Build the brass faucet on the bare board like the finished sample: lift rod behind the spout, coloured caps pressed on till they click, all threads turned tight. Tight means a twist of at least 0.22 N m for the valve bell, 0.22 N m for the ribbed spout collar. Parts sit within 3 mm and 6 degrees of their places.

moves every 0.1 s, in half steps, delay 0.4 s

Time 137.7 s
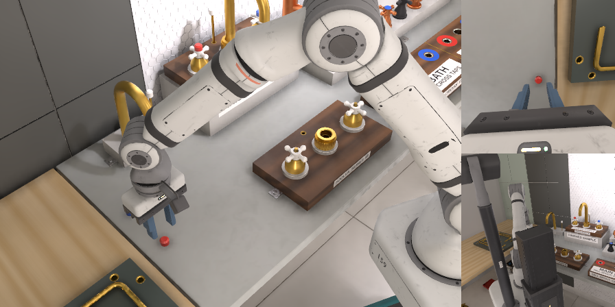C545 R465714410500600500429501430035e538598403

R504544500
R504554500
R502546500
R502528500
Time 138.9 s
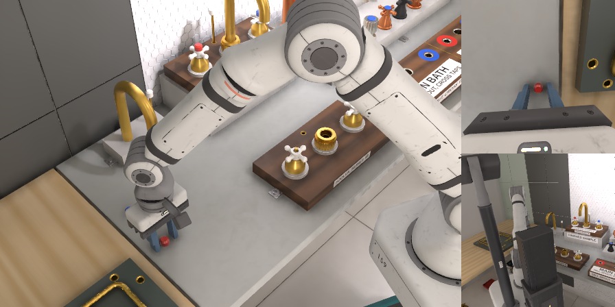C545 R465725410500600500429500430032e533602404

R502496500
R506476502
R515454509
R542446526
R571452544
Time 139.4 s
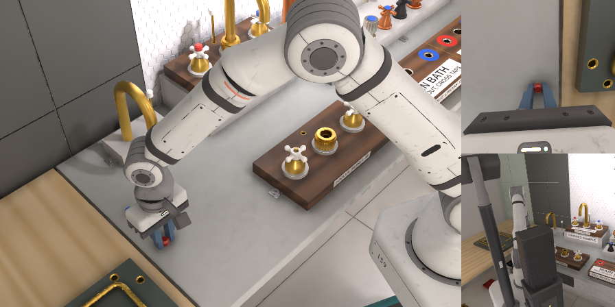C545 R465725410500600500429500430018e533602404

R590460554
R592462556
R592464554
R592462554
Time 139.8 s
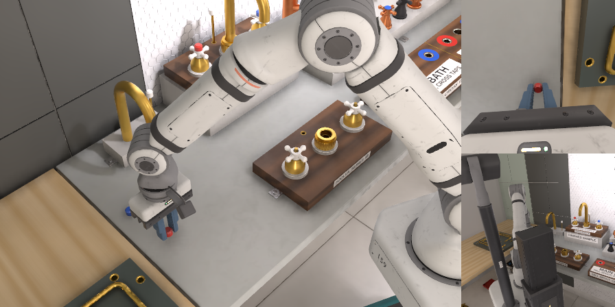C545 R469717412500600500429500430018e539597405

R592462556
R590464556
R590464556
R590462554
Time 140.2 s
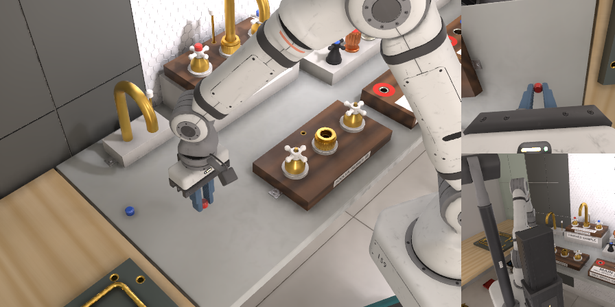C545 R487709424500600500429500430018e554587409

R592462554
R590464556500500500500
R589468558
R586476553
